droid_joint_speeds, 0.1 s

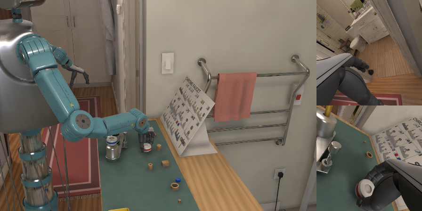R joints 10 42 -22 88 55 -46 -20, 446 -318 36, 1 1 -100, 87 49 1, 42, tips 15 18 124, 24 75 126, 6 75 125. L joints 49 79 -80 131 23 -62 83, 371 335 162, 0 0 -100, -98 -20 0, 96, tips 15 12 123, 21 -106 124, 4 -106 125. Torso joints 482. Base. Camera -210 -1383 780, 52 76 -39, 83 -55 2

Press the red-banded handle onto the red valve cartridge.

[0.00, 0.11, 0.01, 0.50, -0.12, -0.31, 0.32, 0.72, 0.000, 0.000, 0.000, 0.000, -0.010, -0.004, 0.000, -0.013, -0.001, 0.00, 0.00, 0.00, 0.00, 0.00, 0.00, 0.00, 0.00, 0.000, 0.000, 0.000, 0.000, 0.000, 0.000, 0.000, 0.000, 0.000, 0.000, 0.000, 0.000, 0.00]
